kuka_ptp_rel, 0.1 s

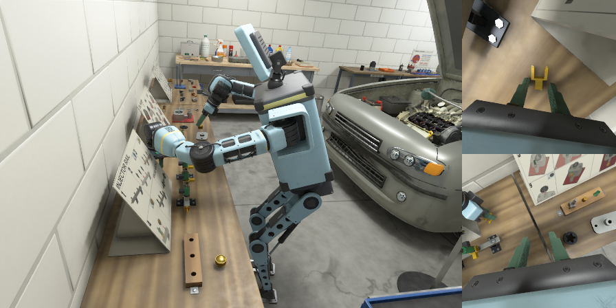R joints 116 25 -80 124 -112 101 93, 452 -63 196, 50 1 -87, 2 -100 0, 40. L joints 94 20 -68 65 -113 95 168, 614 165 17, 0 0 -100, 79 61 0, 39. Torso joints 430. Base. Camera 224 1304 729, 3 -89 -45, -99 -8 8

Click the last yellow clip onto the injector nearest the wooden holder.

R: PTP_REL {A1 -0.01, A2 0.01, A3 -0.01, A4 -0.06, A5 -0.01, A6 -0.04, A7 -0.06}
L: PTP_REL {A1 -0.12, A2 -0.05, A3 -0.06, A4 -0.20, A5 -0.07, A6 -0.20, A7 -0.11}
